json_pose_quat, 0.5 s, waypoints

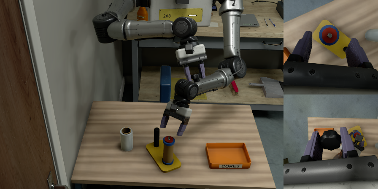R 654 -23 1334, 53 20 -82, 10 -98 -17, 38. L 596 -87 1044, 45 -36 -82, -62 -78 0, 69. Base. Camera 1683 -249 2004, -81 3 -58, 4 100 -1
{"right": {"position": [0.654, -0.023, 1.334], "rotation": [0.095, -0.955, -0.026, -0.281], "gripper": 0.038}, "left": {"position": [0.596, -0.087, 1.044], "rotation": [0.101, 0.901, -0.314, 0.283], "gripper": 0.069}, "base": [0.000, 0.000, 0.000]}

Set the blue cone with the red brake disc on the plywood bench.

{"right": {"position": [0.654, -0.023, 1.335], "gripper": 0.031}, "left": {"position": [0.617, -0.103, 1.006], "rotation": [0.097, 0.900, -0.315, 0.284], "gripper": 0.058}}
